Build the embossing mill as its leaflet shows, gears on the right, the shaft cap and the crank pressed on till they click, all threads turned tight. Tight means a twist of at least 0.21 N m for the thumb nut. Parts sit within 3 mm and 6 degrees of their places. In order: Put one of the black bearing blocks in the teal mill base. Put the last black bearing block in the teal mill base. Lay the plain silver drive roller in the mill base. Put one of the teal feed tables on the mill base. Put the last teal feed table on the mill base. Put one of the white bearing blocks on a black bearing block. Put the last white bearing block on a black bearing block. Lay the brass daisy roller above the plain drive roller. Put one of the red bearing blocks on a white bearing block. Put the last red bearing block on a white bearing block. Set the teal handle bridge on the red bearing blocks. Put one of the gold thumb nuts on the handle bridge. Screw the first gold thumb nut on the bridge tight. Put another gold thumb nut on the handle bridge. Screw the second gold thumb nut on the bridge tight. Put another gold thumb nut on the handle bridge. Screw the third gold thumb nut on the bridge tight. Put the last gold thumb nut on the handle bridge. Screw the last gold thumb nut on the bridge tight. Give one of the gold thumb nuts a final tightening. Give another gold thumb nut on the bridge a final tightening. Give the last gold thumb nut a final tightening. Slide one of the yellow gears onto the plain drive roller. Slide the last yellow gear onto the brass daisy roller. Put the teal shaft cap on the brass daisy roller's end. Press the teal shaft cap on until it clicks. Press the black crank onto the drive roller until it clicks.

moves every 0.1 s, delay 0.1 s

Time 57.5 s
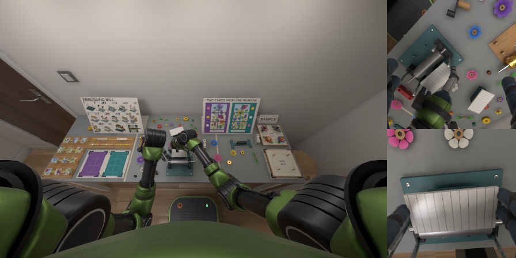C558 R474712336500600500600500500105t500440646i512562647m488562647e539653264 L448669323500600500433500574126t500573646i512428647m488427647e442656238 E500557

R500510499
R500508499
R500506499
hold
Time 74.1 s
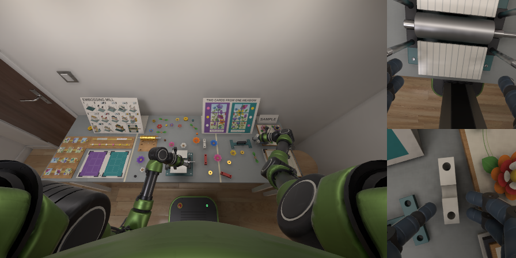C558 R625725365506595531598500482036t500473645i512526647m488526646e587640283 L473701308500600502600500500119t500568646i512433646m488433646e438654223 E500557

L499485499
hold
hold
Rt500504500i500495500m500496500
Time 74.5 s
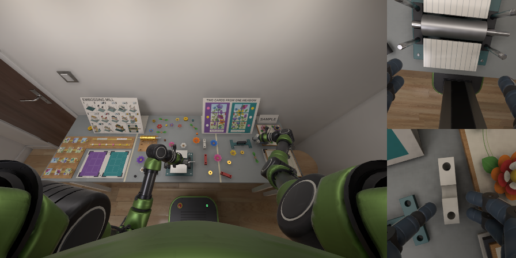C558 R625725365506595531598500482036t500473645i512526647m488526646e587640283 L473695308500600502600500500119t500568646i512433646m488433646e438654223 E500557

hold
Rt500505500i500495500m500496500
Rt500504500i500495500m500496500
Rt500504500i500495500m500496500
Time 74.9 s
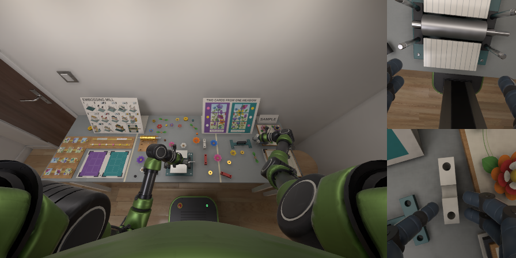C558 R625725365506595531598500482028t500477645i512521647m488522646e587640283 L473695308500600502600500500119t500568646i512433646m488433646e438654223 E500557

Rt500504500i500495500m500496500
Rt500504500i500495500m500496500
Rt500504500i500495500m500496500
Rt500504500i500495500m500496500
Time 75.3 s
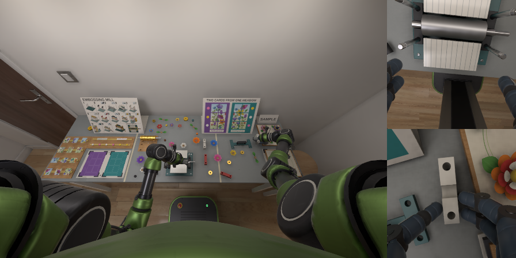C558 R625725364506595531598500482018t500482645i512516647m488517646e587640283 L473695308500600502600500500119t500568646i512433646m488433646e438654223 E500557

Rt500499500i500499499m500496500
Rt500499500i500500499m500495500
Rt500504498i500496498m500498499
Rt500511496i500491497m500495498
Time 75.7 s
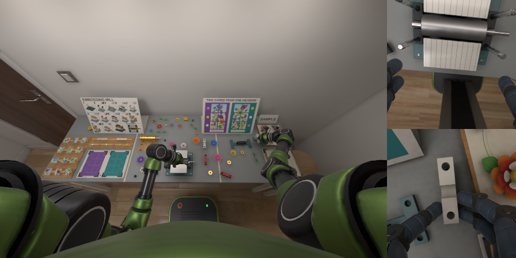C558 R625725365506595531598500482016t500481646i512515646m488514647e587640283 L473695308500600502600500500119t500568646i512433646m488433646e438654223 E500557

Rt500517494i500488496m500492496
Rt500516494i500488496m500490496
Ri500487496
Rt500513495i500487495
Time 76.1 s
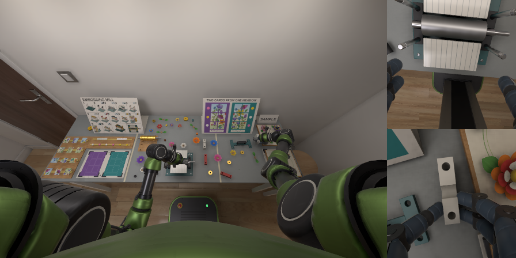C558 R625725364506595531598500482013t500485645i512514646m488515646e587640283 L473695308500600502600500500119t500568646i512433646m488433646e438654223 E500557

hold
hold
R498491499 L494500506500498500500
R495482498500499500500 L487500514500495500500t500496500i500505500m500505500
R484471494 L474500529500489500500t500488500i500513500m500513500
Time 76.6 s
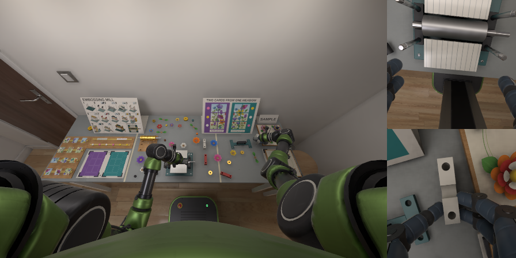C558 R625723364506595531598500482013t500484645i512514647m488515646e586641282 L472695309500600502600500502117t500568646i512433646m488433646e439655224 E500557

R470465489 L463500542500485500500
R450466481500499500500 L453499554500480499500t500489500i500512500m500512500
R434470475500498500500 L449501559499479499500t500489499i500512500m500513500
R423474471500497500500 L452511555499480500500t500489500i500513500m500513500
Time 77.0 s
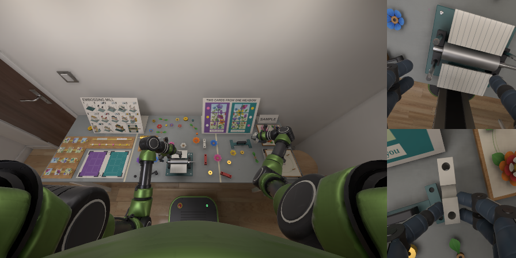C558 R609712359506595531599499484013t500484645i512514647m488515646e574649271 L457696328501600500597499524084t500552645i512451646m488451646e442656236 E500557

R418476469500497500500 L460520545500484500500t500489500i500512500m500512500
R417477469500497500500 L474519529500489501500t500488500i500512500m500512500
R417477468 L486511516501494501500t500488500i500505500m500505500
R417477468500497501500 L494503506501497501500t500495500i500505500m500505500
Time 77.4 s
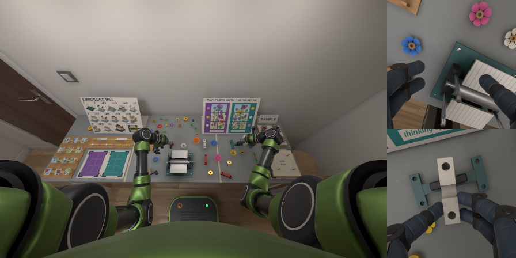C558 R586705350506595530599499486013t500484645i512514647m488515646e560656254 L449701337501600500593499536061t500540646i512462646m488462646e442656246 E500557

R417477468 L498500501t500495500i500504500m500504500
R417478469500497501500 Li500504500
R417478469501497500500 Lt500498500
R417478469501497500500 Lt500495499i500504500m500504500
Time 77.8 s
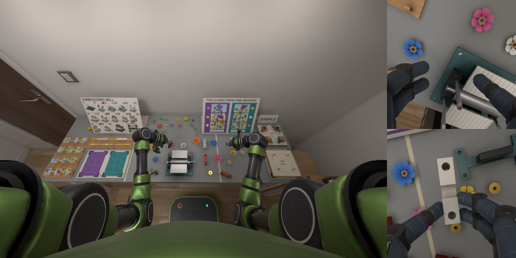C558 R555697339505595531599498490013t500484645i512514647m488515646e552656239 L448701338500600500593500537053t500535646i512465647m488466646e442656246 E500557

R417479469501497501500 Lt500499500i500501500m500501500
R417482469500497501500 Lt500501500
R417487469500497501500 Lt500502500m500499500
R417492469500497501500
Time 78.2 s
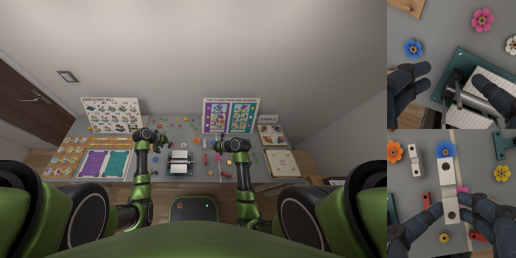C558 R531692331505595531600498492013t500484645i512514647m488515646e555655228 L448701338500600501593500537051t500535645i512467647m488467646e442656246 E500557

R418497469
R419499470500497502500
R422500471500497502500
R433500475
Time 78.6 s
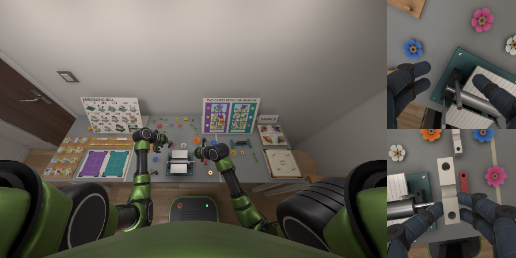C558 R502691320503595531600498495013t500484645i512514647m488515646e561655229 L448701338500600500593500537052t500535645i512466647m488466646e442656246 E500557

R448500480501498501500i500486494
R467500487
R483500493
hold
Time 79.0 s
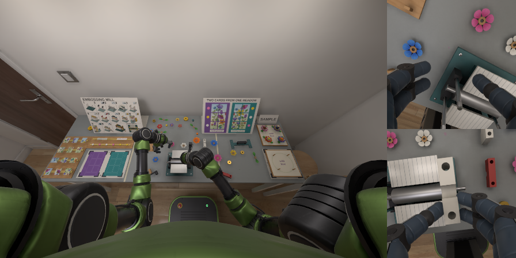C558 R491691316503595532600498496013t500484645i512514646m488515646e561656233 L448701338500600500593500537052t500535645i512466647m488466646e442656246 E500557

hold
hold
R500499499
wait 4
R501500499 L501499499
hold
hold
R501503498 L501500499
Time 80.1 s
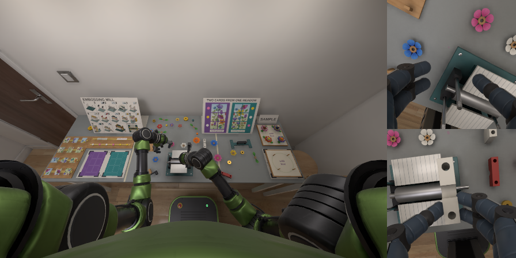C558 R491691316502595532600499496013t500484645i512514646m488515646e561656233 L448701338500600501593500537052t500535645i512466647m488466646e442656246 E500557

R501507498501501499500
R501509498t500512496m500489496
R501510499
R501509499
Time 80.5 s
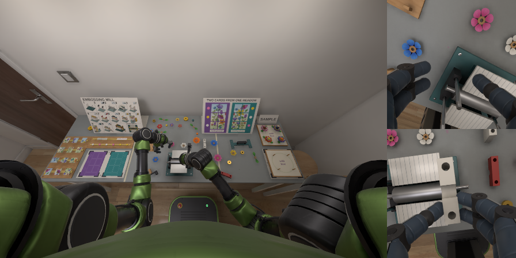C558 R491694316503595532600498496013t500484645i512513646m488514646e562656232 L449702338500600501593500537052t500535645i512466647m488466646e442656246 E500557

R501510499500500499500
R501508499
R500507499
hold
